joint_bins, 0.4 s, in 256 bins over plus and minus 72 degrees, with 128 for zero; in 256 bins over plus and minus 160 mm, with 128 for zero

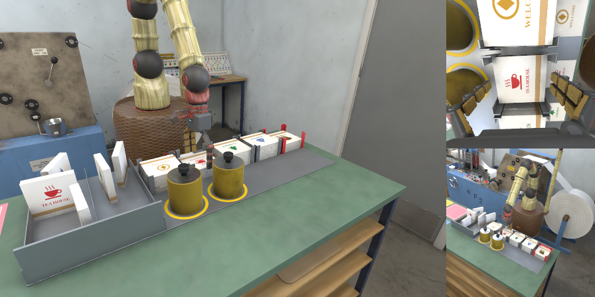R joints -1 3 47 100 0 31 -89, 489 10 45, 0 0 -100, -100 -1 0, 132. Torso joints 249. Base. Camera 1180 -327 456, -76 48 -43, 53 85 1

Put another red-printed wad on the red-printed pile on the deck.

137 118 123 134 134 136 118 239 128 128 128 128
